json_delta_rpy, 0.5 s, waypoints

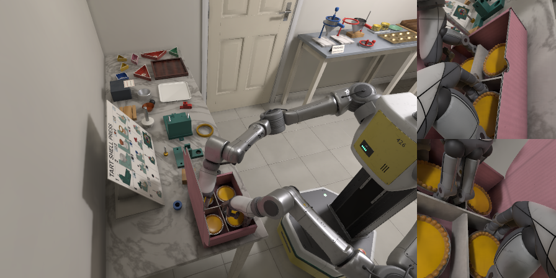R 831 -33 827, 16 -7 -98, 43 90 1, 59, tips 12 10 134, 27 86 136, 7 86 135, -11 44 66. L 726 73 827, 14 12 -98, -65 76 0, 59, tips 12 -13 134, 26 -88 135, 7 -89 135, -11 -45 66. Base. Camera 940 428 1680, -17 -67 -73, -98 22 3

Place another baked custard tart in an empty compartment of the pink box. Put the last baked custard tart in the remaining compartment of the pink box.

{"right": {"position": {"x": 0.1, "y": -0.3, "z": 2.9}, "grip": 0.64, "thumb": {"thumb_x": -0.7, "thumb_y": -4.7, "thumb_z": 0.1}, "index": {"index_x": 0.1, "index_y": 5.2, "index_z": 0.0}, "middle": {"middle_x": 0.0, "middle_y": 5.1, "middle_z": 0.0}, "ring": {"ring_x": 0.0, "ring_y": -0.5, "ring_z": 0.8}}, "left": {"position": {"x": 0.2, "y": 0.0, "z": 3.1}, "rotation": {"roll": 0.0, "pitch": -0.1, "yaw": 0.1}, "grip": 0.64, "thumb": {"thumb_x": -0.7, "thumb_y": 4.9, "thumb_z": -0.2}, "index": {"index_x": 0.1, "index_y": -5.2, "index_z": 0.0}, "middle": {"middle_x": 0.0, "middle_y": -4.5, "middle_z": 0.0}, "ring": {"ring_x": 0.0, "ring_y": 0.5, "ring_z": 0.6}}, "base": {"forward": -0.2, "left": 0.7, "turn_left": 0.0}}
